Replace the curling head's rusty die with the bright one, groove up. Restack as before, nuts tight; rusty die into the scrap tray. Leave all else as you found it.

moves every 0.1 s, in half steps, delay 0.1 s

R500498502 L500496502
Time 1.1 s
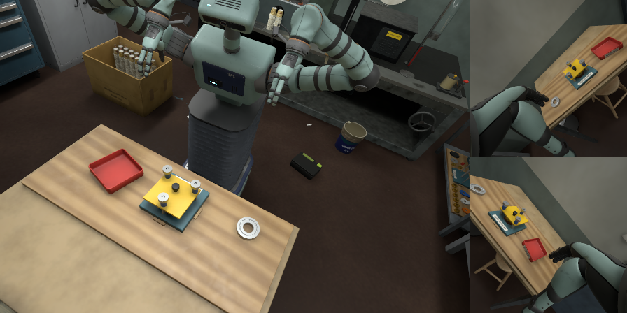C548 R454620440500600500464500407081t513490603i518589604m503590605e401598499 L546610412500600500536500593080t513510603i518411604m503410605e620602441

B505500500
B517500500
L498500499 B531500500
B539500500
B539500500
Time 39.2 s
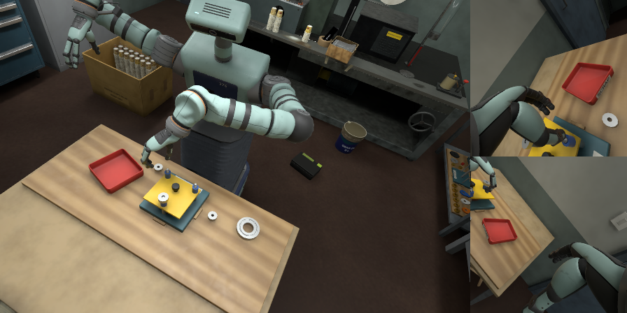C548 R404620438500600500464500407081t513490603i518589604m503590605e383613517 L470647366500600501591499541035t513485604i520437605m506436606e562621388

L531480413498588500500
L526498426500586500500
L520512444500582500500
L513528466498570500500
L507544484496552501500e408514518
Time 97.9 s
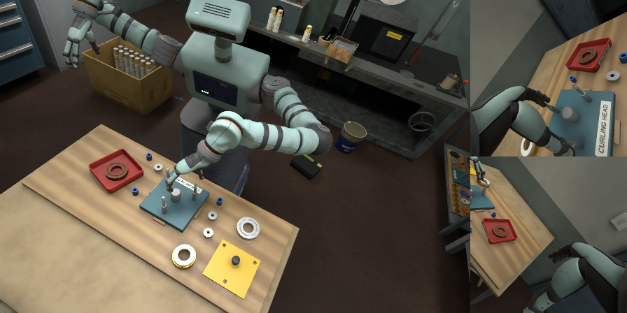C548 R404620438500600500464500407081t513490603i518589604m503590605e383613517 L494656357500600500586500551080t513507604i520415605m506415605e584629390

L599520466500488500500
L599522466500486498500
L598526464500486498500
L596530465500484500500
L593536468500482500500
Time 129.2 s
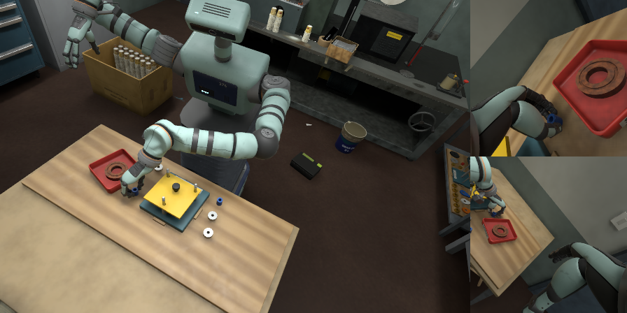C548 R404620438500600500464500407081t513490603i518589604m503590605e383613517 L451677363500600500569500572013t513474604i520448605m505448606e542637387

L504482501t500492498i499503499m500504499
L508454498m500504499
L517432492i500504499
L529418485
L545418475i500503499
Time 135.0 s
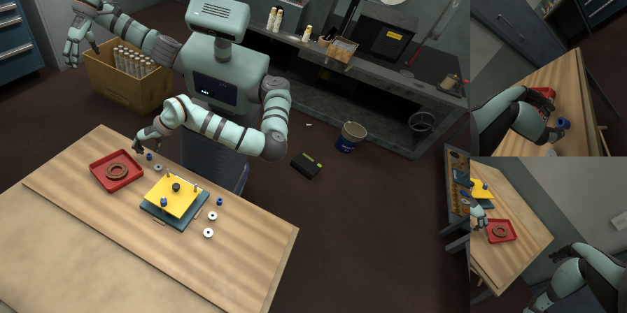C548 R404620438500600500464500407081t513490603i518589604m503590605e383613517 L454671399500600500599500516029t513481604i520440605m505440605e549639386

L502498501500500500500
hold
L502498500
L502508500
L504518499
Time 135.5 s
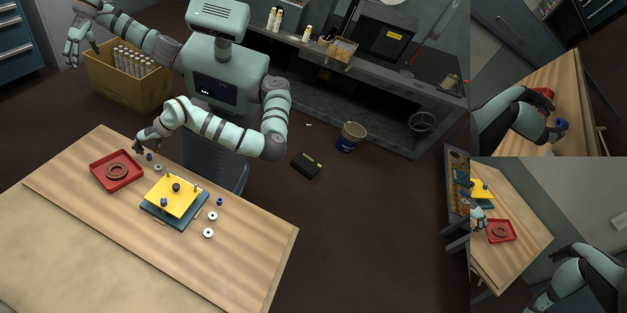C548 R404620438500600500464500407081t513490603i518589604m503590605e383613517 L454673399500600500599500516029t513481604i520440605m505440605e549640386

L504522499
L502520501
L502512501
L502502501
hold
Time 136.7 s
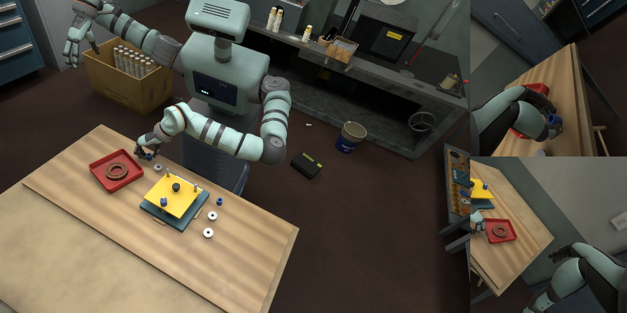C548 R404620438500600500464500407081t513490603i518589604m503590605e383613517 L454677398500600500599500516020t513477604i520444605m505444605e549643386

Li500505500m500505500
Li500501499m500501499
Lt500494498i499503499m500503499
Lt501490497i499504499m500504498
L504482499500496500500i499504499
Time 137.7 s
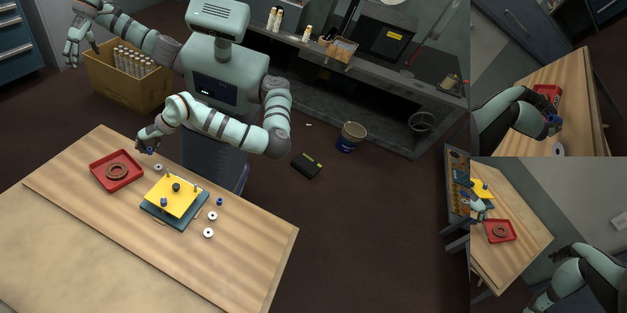C548 R404620438500600500464500407081t513490603i518589604m503590605e383613517 L458663394500600500596500529011t513473604i520450605m506449605e553631386

L547444439500474500500
L552456432498474500500
L552468434498472500500
L547480439500470500500
L536490454500472500500
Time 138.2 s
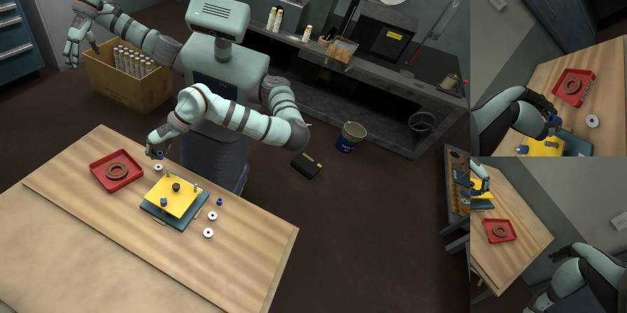C548 R404620438500600500464500407081t513490603i518589604m503590605e383613517 L469651378500600500587500550010t513473604i520450605m505449605e562625387

L523498474498478500500
L510500489498486500500
hold
L502498501
hold
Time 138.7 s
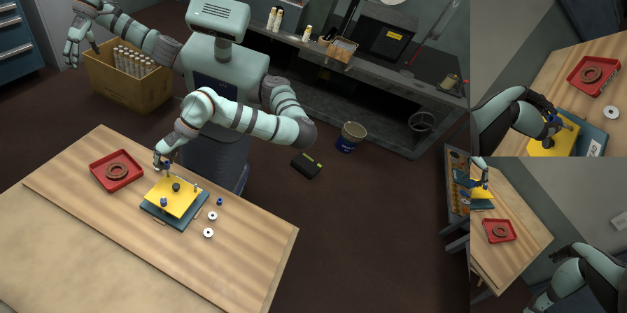C548 R404620438500600500464500407081t513490603i518589604m503590605e383613517 L474651370500600500577500564010t513473604i520450605m505449605e566623387

hold
L503500503
L505506503
L505512503
L502518501
L502526501
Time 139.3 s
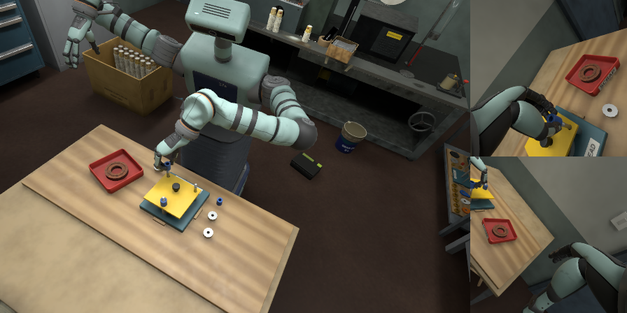C548 R404620438500600500464500407081t513490603i518589604m503590605e383613517 L475653371500600500577500564010t513473604i520450605m505449605e566625387

L502534501
L502534501t500490497
L502524501
L503512503
hold
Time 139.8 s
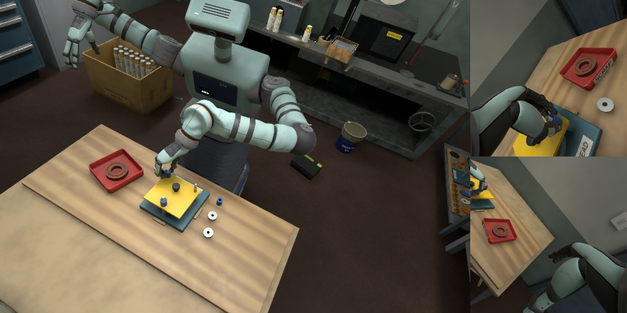C548 R404620438500600500464500407081t513490603i518589604m503590605e383613517 L474661371500600500577500564010t513472604i520450605m505449605e567629386

hold
hold
L502498501t500495498i500502499m500502499
Lt501500500i500500501m500501500
Lt500501500i500499500m500499500
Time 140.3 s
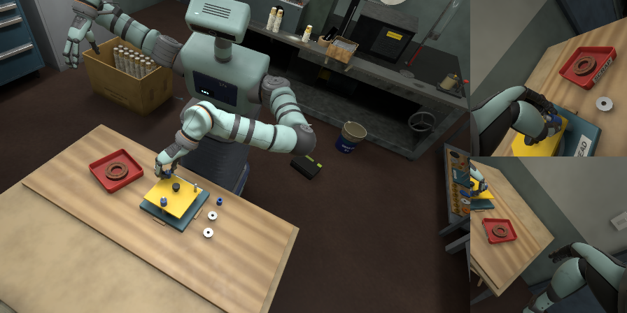C548 R404620438500600500464500407081t513490603i518589604m503590605e383613517 L475662371500600500577500564011t512473604i520450605m505449605e567629386

Lt500502500i500498500m500498500
Lt500502500i500498499m500498500
Lt500503500i500497500m500497500
Lt500507500i500493500m500493500
Li500493500
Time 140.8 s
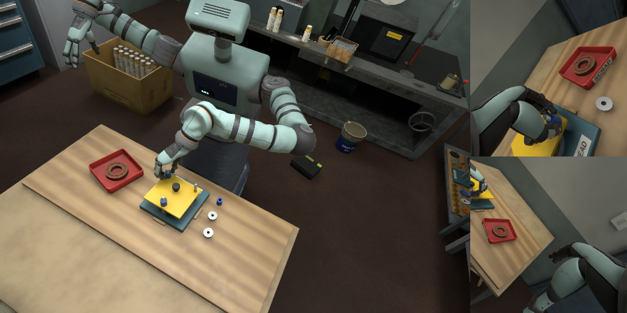C548 R404620438500600500464500407081t513490603i518589604m503590605e383613517 L475662371500600500577500564018t512476604i520446605m505445605e567629386

hold
hold
L502480501m501499500
L502448501
L510422500500498500500
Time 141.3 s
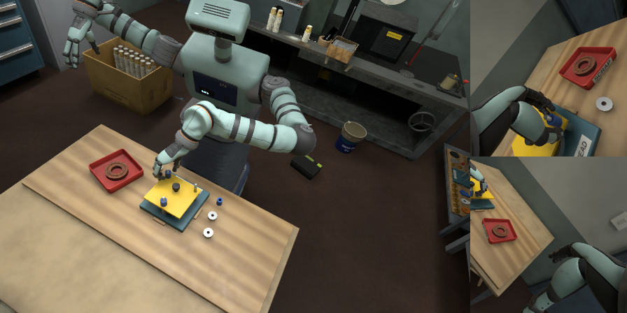C548 R404620438500600500464500407081t513490603i518589604m503590605e383613517 L475659371500600500577500564029t512482604i520440605m505439605e567626387

L524410496500494500500
L549430490500492500500
L578466482500490500500
L597502477500490500500
L599526476500490500500
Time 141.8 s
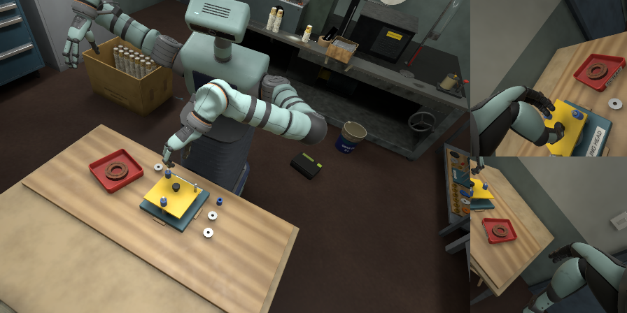C548 R404620438500600500464500407081t513490603i518589604m503590605e383613517 L487644367500600500573501569029t512482604i520440605m506439605e579620391

L594542480501490498500
L586552482501492498500
L574564484500492500500
L561578488500490500500
L543576492500492498500
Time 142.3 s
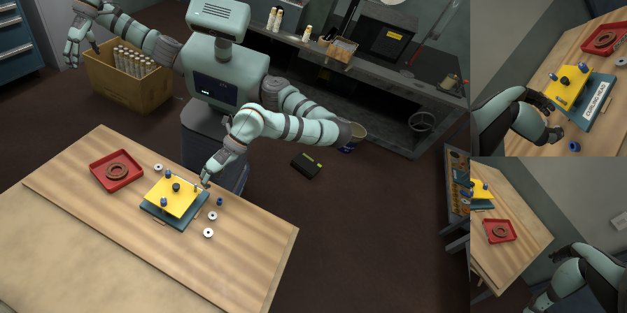C548 R404620438500600500464500407081t513490603i518589604m503590605e383613517 L510659362499600500566501575029t512482604i520440605m506439605e599628397

L524562496500496498500
L510540500
L502516501500498500500
hold
hold
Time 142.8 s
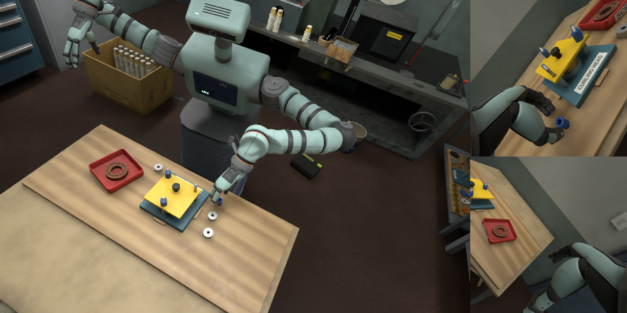C548 R404620438500600500464500407081t513490603i518589604m503590605e383613517 L515671361500600500564500577029t512482604i520440605m506439605e602631398

hold
hold
L502510501
L500522500
L500524500
L500520502
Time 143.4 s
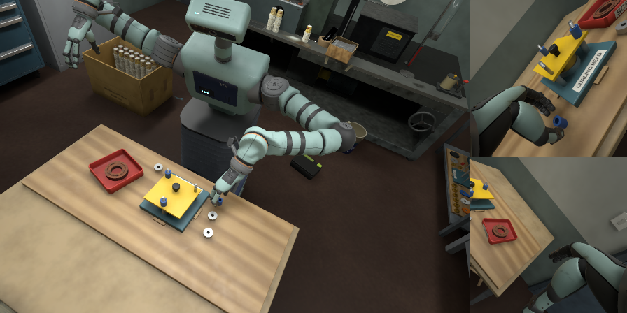C548 R404620438500600500464500407081t513490603i518589604m503590605e383613517 L515675360500600500564500577029t512482604i520440605m506439605e602633398

L501512504
hold
hold
hold
Lt500495500i500504500m500505500
Lt500490500i500510500m500511500
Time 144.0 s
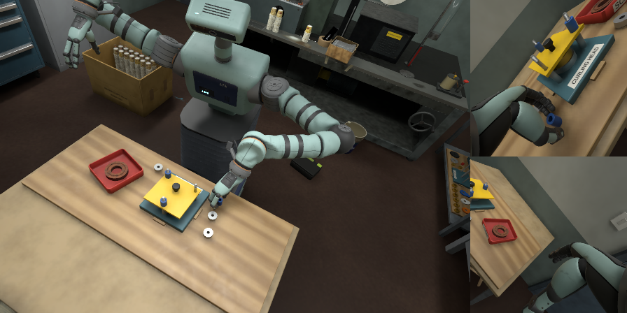C548 R404620438500600500464500407081t513490603i518589604m503590605e383613517 L515677361500600500564500577028t512481604i520441605m506440605e602634398

Lt501497500i499501500m500501500
Li499500500m500501500
Lt500497500i500503500m500504500
Lt500497500i500504500m500505500
Li500504500m500505500
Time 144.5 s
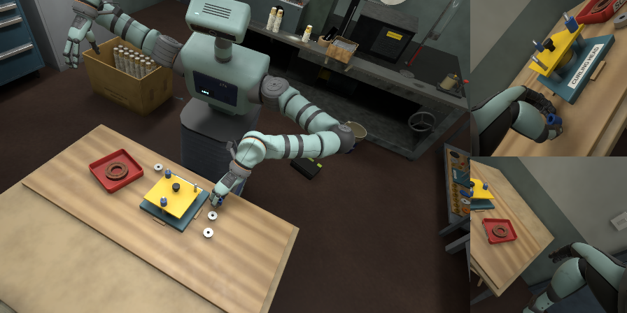C548 R404620438500600500464500407081t513490603i518589604m503590605e383613517 L515677361500600500564500577015t513475604i520447605m506447606e602634398

Lt500499500i500499500m500501499
Lt500496499i500501500m499502499
hold
L500480500m500503499
L496450501i500502499m500503499
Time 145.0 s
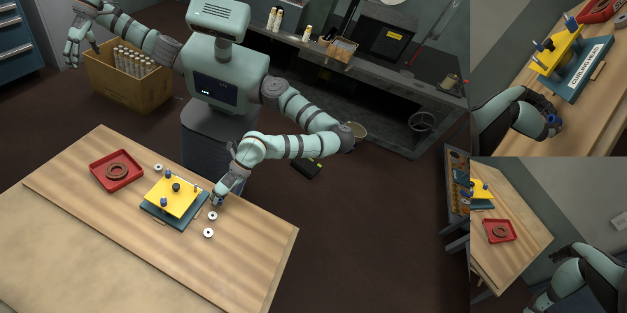C548 R404620438500600500464500407081t513490603i518589604m503590605e383613517 L515676360500600500564500577013t513473604i520448605m505448605e602633398

L485424499t500495499m500504499
L471410501t500494499
L455410500t500493498i499502499
L438420498t500492498i499503500m500505498
L434442497t500491497i499503499
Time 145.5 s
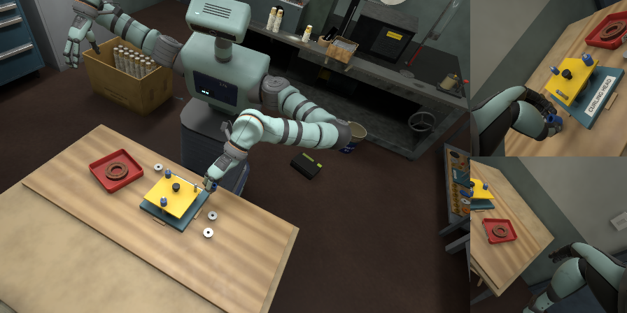C548 R404620438500600500463500407081t513490603i518589604m503590605e383613517 L505654360500600500564500577011t513473604i520449605m505448605e591625393

L442472499i500504499m500506497
L463490501500500502500t500491497
Lt500493498m500506498
L500498502t500494499i499503500m500505499
hold
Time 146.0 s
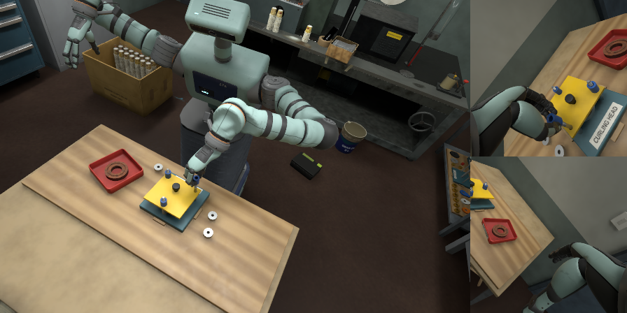C548 R404620438500600500464500407081t513490603i518589604m503590605e383613517 L496651360500600501564499577011t513473604i520449605m506449606e583624390

Lt500493498
Li500502499
L502502500
L502508500
L502512500
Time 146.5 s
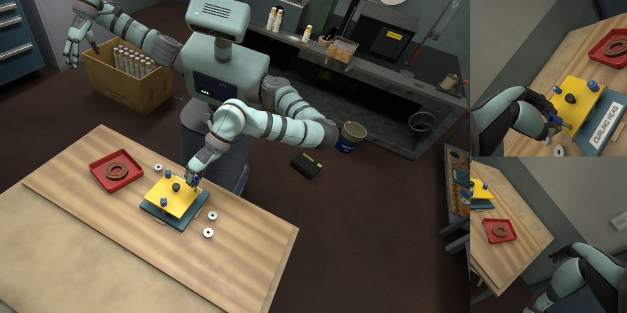C548 R404620438500600500464500407081t513490603i518589604m503590605e383613517 L496652359500600500564500577011t513473604i520449605m506449606e583625390

L500522502
L500534502
L502536501
L502528501
L502518501
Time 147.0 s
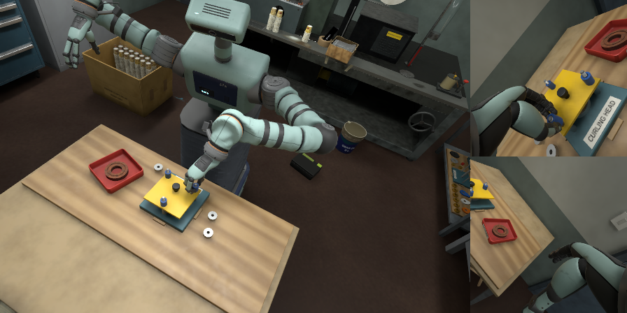C548 R404620438500600500464500407081t513490603i518589604m503590605e383613517 L496661359500600500564500577011t513473604i520449605m506449606e584629390

hold
hold
L502498501
hold
Lt500497499i500501500m500502499
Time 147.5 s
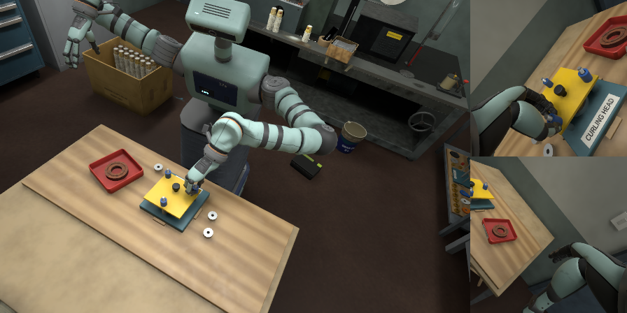C548 R404620438500600500464500407081t513490603i518589604m503590605e383613517 L496662359500600500564500577011t513473604i520449605m506449606e584629390

Lt500501500i500501500m500501500
Li500499500m500499500
Lt500501500i500498500m500498500
Lt500502500i500497500m500497500
Lt500503500i500497500m500497500
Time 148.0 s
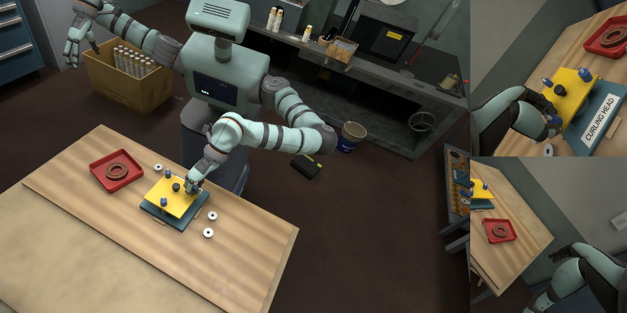C548 R404620438500600500464500407081t513490603i518589604m503590605e383613517 L496662359500600501564500577015t513475604i520447605m506447606e584629390

Lt500508500i500491500m500490500
Lt500508500i500490500m500490499
Lt500507500m499492499
hold
hold
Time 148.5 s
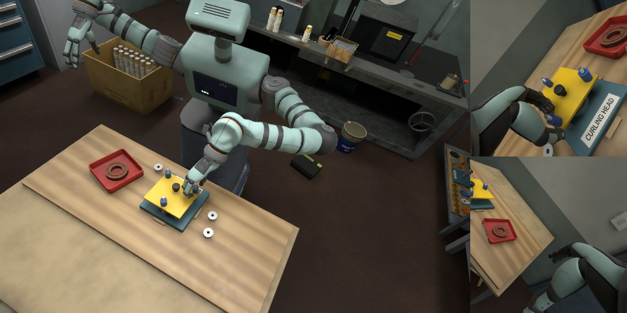C548 R404620438500600500464500407081t513490603i518589604m503590605e383613517 L496662359500600501564500577035t513485604i520437605m505436605e584629390

hold
L500478502
L500444502
L506426499
L515426492
L528466481
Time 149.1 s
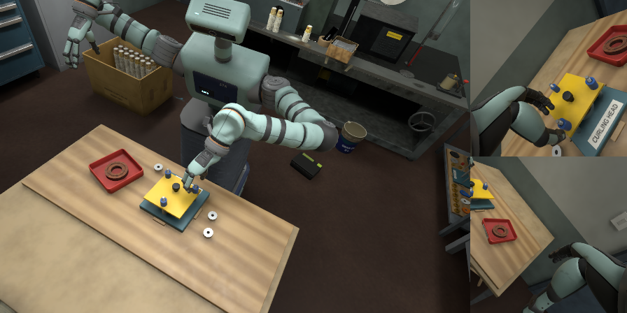C548 R404620438500600500464500407081t513490603i518589604m503590605e383613517 L496652359500600501564500577036t513485604i520437605m505436605e583625390

L542532469e528518506
L549578464
L547594464
L537586473498500500500m500501500
L527568483
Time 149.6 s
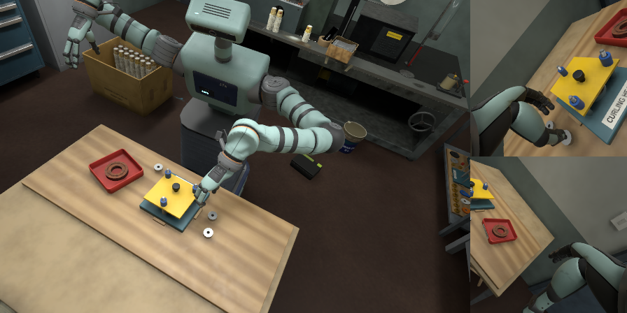C548 R404620438500600500464500407081t513490603i518589604m503590605e383613517 L507665350500600501564500577036t513485604i520437605m505436605e593632393

L515542492
L506516499
hold
hold
L502518501
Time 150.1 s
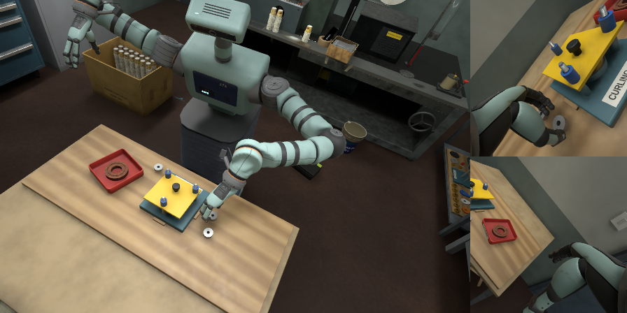C548 R404620438500600500464500407081t513490603i518589604m503590605e383613517 L510673348500600500564500577036t513485604i520437605m505437605e594635393

L502534501
L502524501
L502506501
hold
hold
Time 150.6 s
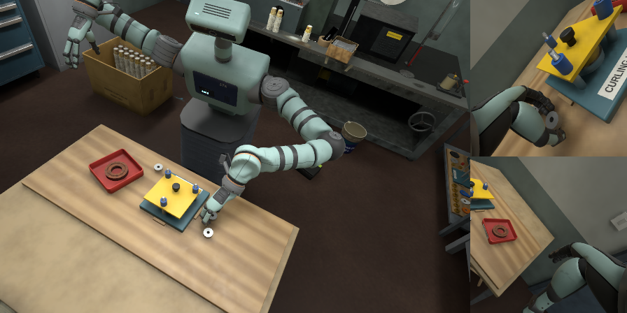C548 R404620438500600500464500407081t513490603i518589604m503590605e383613517 L510678348500600500564500577036t513485604i520437605m505437605e595637393

Lt500497500i500503500m500502500
Lt500495500i500505500m500505500
hold
Lt500496500i500504500m500505500
Lt500496500i500504500m500504500
Lt500496500
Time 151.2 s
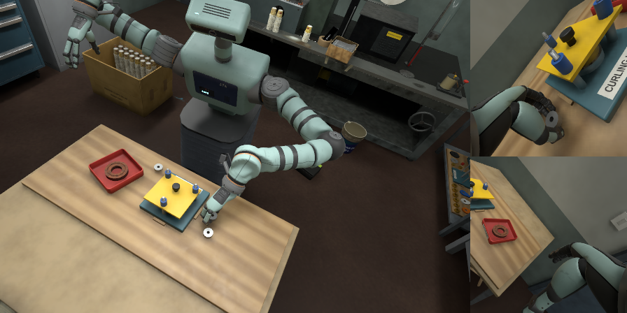C548 R404620438500600500464500407081t513490603i518589604m503590605e383613517 L510678348500600500564500577025t513480604i520442605m505442605e595637393

Lt500498500i499501500m500501500
Lt500495499i499502500m500502499
L500492502500498498500t501492498i499503499m500504498
L499470504500490498500
L496444507500478500500t500490498i500506499m500505499
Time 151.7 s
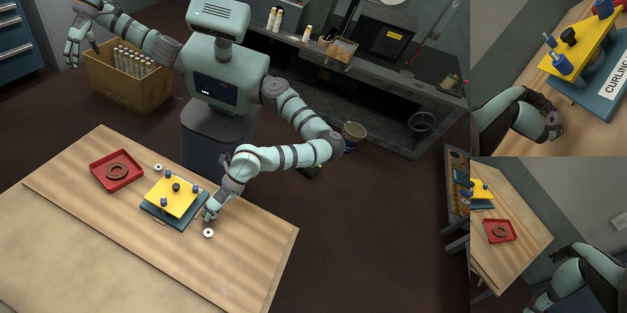C548 R404620438500600500464500407081t513490603i518589604m503590605e383613517 L510676348501600500561500579021t513478604i520444605m505444605e594636393

L487424513500464500500m500505499
L476414520500452500500i499506499m500506499
L466416529500444500500
L457426537500438500500t501490497
L454444540498432500500m500505498
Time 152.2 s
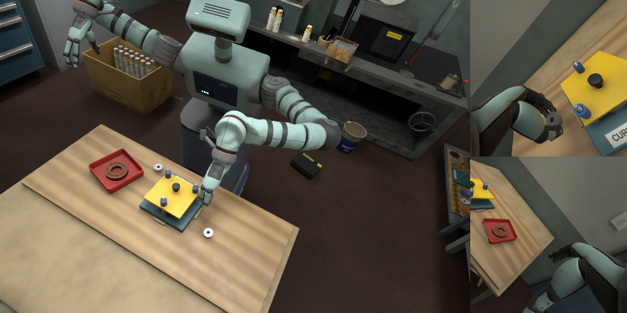C548 R404620438500600500463500407081t513490603i518589604m503590605e383613517 L504657353500600501525499597021t512478605i520445605m505444605e585625391

L455464537498430500500t501491498i500504499
L471486525500442500500
L487500513500458500500t501490497i499505498
L497502505498476500500
hold
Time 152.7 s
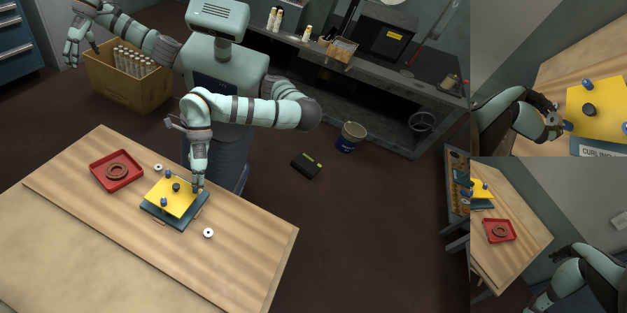C548 R404620438500600500464500407081t513490603i518589604m503590605e383613517 L495652360500600500474500597021t512478604i520445605m505445605e565610392

L504498501500500500500
hold
hold
L502500501
L504504501
L504508501
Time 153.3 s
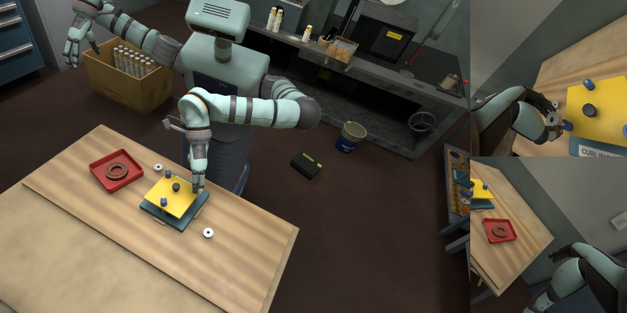C548 R404620438500600500464500407081t513490603i518589604m503590605e383613517 L495652359501600500473500596021t513478604i520445605m505445605e564609392

L504512501
L502514501
L502512501500508500500
L502506501502546501500
L502500501502580501500
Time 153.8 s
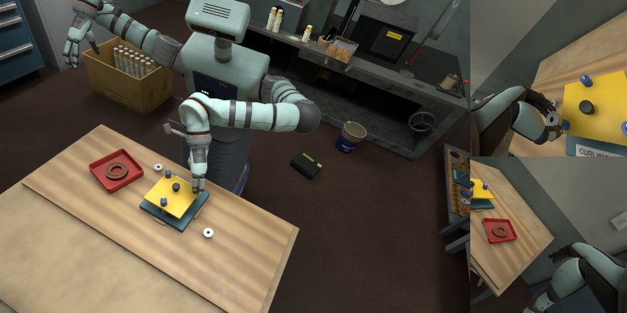C548 R404620438500600500464500407081t513490603i518589604m503590605e383613517 L496656359501600500475501597021t513478604i520444605m505445605e565611391

L504498501500560502500
L504498501499522502500
hold
L500498502500500500500
L502498500t500492499i500504500m500503499
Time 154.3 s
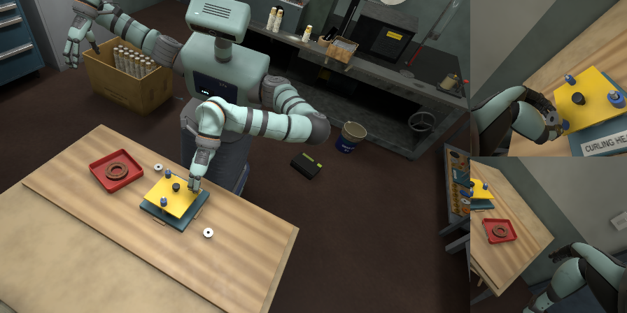C548 R404620438500600500463500407081t513490603i518589604m503590605e383613517 L496656359500600500514500599020t514478604i520444605m505445605e574619390

L500496490t500497500i500501500m500501500
L502496483t501500500i500499500m500499500
L533496492500500500500t500499499i500497500m500498500
L555498507t500497499m500497500
L519498526
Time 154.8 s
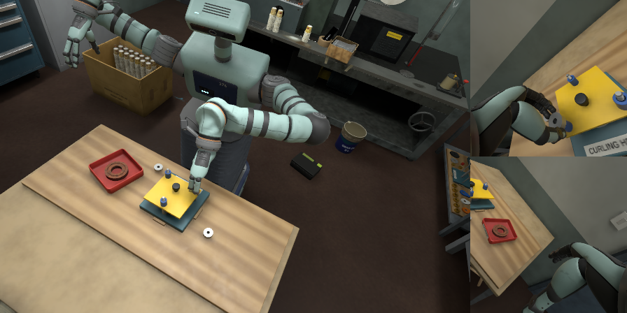C548 R404620438500600500464500407081t513490603i518589604m503590605e383613517 L499656358500600500514500599025t514482604i520443605m505444605e579620391

L463496535i500498500m500497500
L428496519t499500500
L423496498
L477496481i500504499
L543496471i500501500
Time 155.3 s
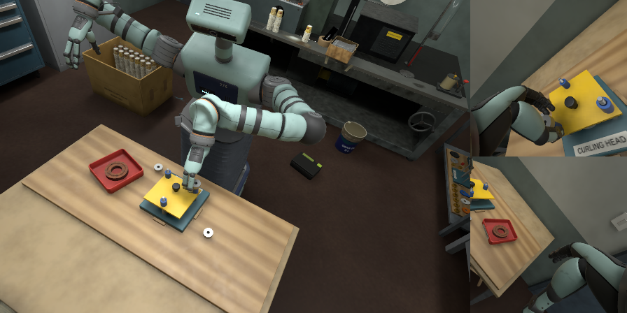C548 R404620438500600500464500407081t513490603i518589604m503590605e383613517 L490656361500600501514499599028t513481604i520440605m505439605e568618389

L579498485
L576498509
L521498526t496496500
L457498535t499499500
L424496518
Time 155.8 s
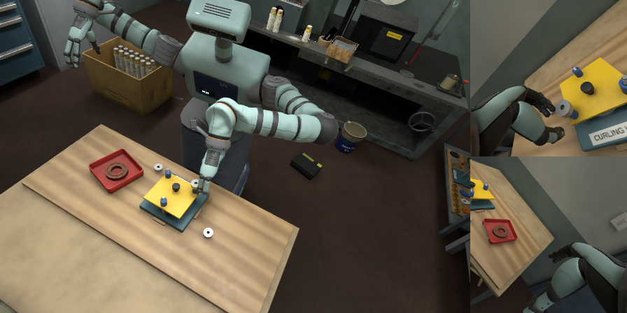C548 R405619438500600500464500407081t513490603i518589604m503590605e383613517 L501656360499600500514500599027t513481604i520441605m505441605e579619391

L425498497
L479496480500500500500
L545496471
L579496487
L577498511
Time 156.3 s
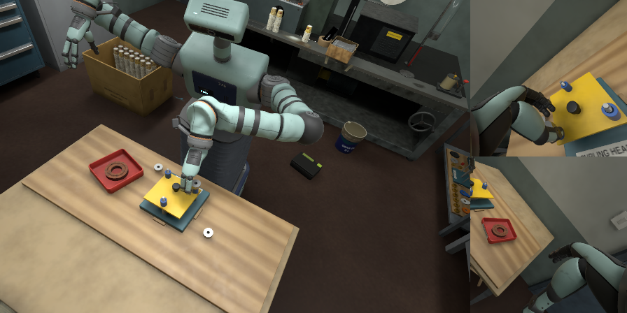C548 R403620438500600500464500407081t513490603i518589604m503590605e383613517 L493656358500600500514500599028t514481604i520441605m505441605e572619389

L521498526t496496500
L456498533t499499500
L424498516
L425498497
L479496480500500500500m501504500
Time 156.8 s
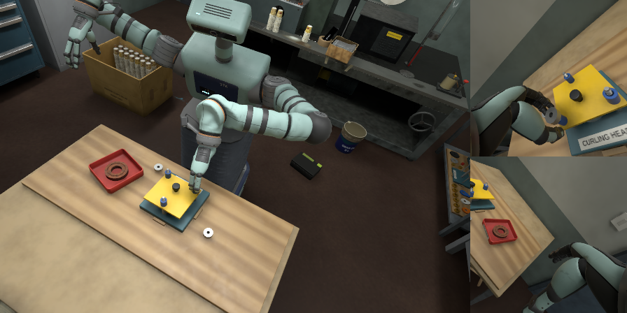C548 R404620437500600501464500407081t513490603i518589604m503590605e383613517 L492657361500600501513499599030t512481605i520439605m505438605e568618389

L545496471
L579498487
L577498511
L521498528t496496500
L456498533t499498500
